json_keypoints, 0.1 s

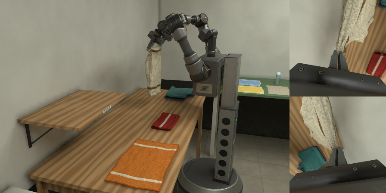R 515 -93 529, 57 0 -82, 82 0 57, 4. L 512 132 529, 58 0 -82, -82 0 -58, 5. Base. Camera -377 1922 765, 44 -84 -31, -89 -46 -2
{"right": {"points": [445.6, -92.7, 627.5, 504.8, -92.6, 522.5, 524.3, -92.6, 536.2]}, "left": {"points": [443.2, 132.3, 626.8, 502.2, 132.1, 521.6, 522.7, 132.1, 536.1]}, "base": [0.0, 0.0, 0.000]}

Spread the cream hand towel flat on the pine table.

{"right": {"points": [453.2, -93.7, 623.4, 513.3, -93.9, 518.9, 531.1, -93.8, 531.4]}, "left": {"points": [449.7, 131.8, 622.1, 511.7, 131.7, 518.8, 527.9, 131.8, 530.5]}, "base": [0.1, 0.0, 0.000]}
